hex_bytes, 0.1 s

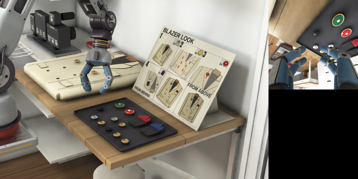R -124 641 1452, -8 91 -41, 98 1 -18, 38, tips 19 -27 147, 18 27 147, -18 27 147, -18 -27 146. Camera 744, 1 40 91, 100 -3 0

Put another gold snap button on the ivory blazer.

70E8668928217F283BB0E800800800800800800800800800800800800
